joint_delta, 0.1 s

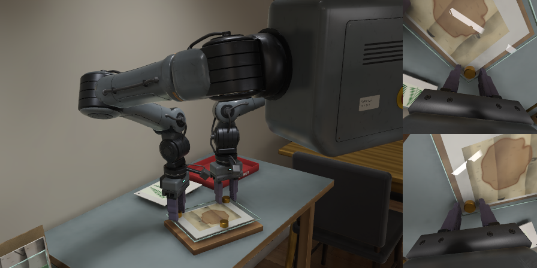R joints 72 6 -103 74 -70 -13 159, 453 1 56, 0 0 -100, 3 100 0, 42. L joints 75 32 -109 92 -64 -13 -170, 446 178 55, 0 0 -100, -66 75 0, 42. Torso joints 642. Base. Camera -587 641 682, 84 -45 -32, -47 -88 -1

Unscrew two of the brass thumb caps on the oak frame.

R500500500500500500500460 L500500500500500500500460 B500500500
